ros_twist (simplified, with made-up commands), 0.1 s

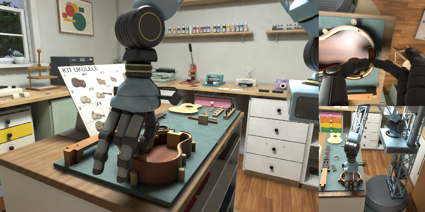R 469 503 85, 0 5 -100, 0 100 5, 8, tips 0 -18 158, 30 96 176, 0 13 160, -30 96 176. Base. Camera 197 908 307, 46 -86 -22, -88 -47 1

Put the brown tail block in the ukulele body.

twist: {linear: {x: -0.004, y: 0.002, z: -0.010}, angular: {x: 0.00, y: 0.00, z: 0.00}}
gripper: {position: 0.000}
thumb: {thumb_x: 0.000, thumb_y: 0.000, thumb_z: 0.000}
index: {index_x: 0.000, index_y: 0.000, index_z: 0.000}
middle: {middle_x: 0.000, middle_y: 0.000, middle_z: 0.000}
ring: {ring_x: 0.000, ring_y: 0.000, ring_z: 0.000}
cmd_vel: {linear: {x: 0.000, y: 0.000}, angular: {z: 0.00}}
